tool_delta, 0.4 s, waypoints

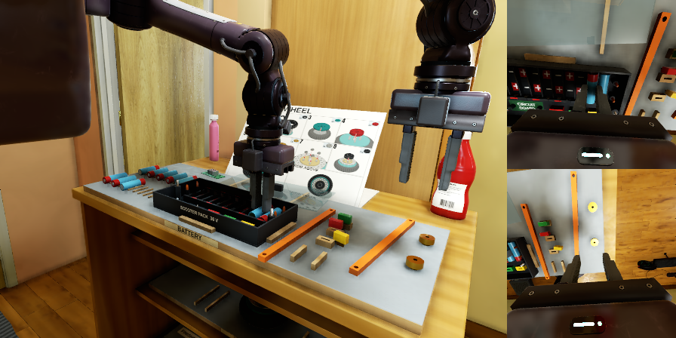R 249 123 435, 0 100 0, 81 0 -59, 40. L 23 231 586, 1 100 0, 81 0 -59, 14. Base. Camera 280, 1 26 96, 100 -3 0

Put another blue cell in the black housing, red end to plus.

R499499499500500500500 L500499516500500500494 B500500500
